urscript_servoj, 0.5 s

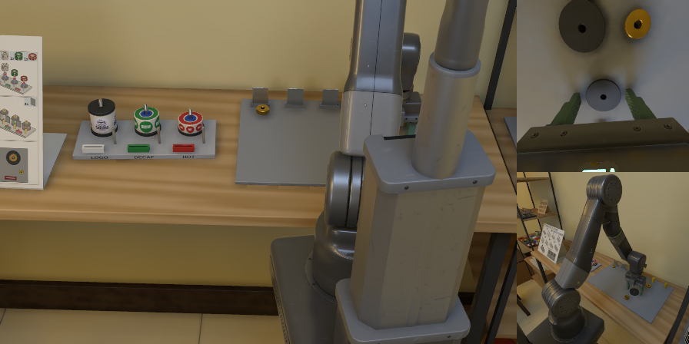R joints 15 42 105 0 33 -9, 434 -167 22, 0 0 -100, -11 -99 0, 74. Torso joints 442. Base. Camera -807 298 975, 77 -12 -62, -14 -99 1
servoj([0.2607, 0.7316, 1.8367, -0.0006, 0.5735, -0.1507])
rq_move(84)
set_torso([0.442])
set_base([0.000, 0.000, 0.0000])

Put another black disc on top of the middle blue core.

servoj([0.2625, 0.7308, 1.8348, 0.0005, 0.5792, -0.1534])
rq_move(149)
